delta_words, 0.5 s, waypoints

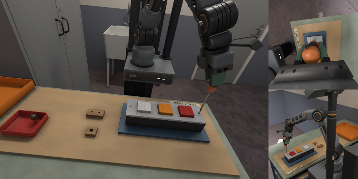R 290 213 393, 38 93 -1, 0 -2 -100, 33. Base. Camera 461, 5 58 81, 100 -8 0

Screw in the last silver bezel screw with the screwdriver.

R right 2 down 1 near 6 ccw 40 close 33
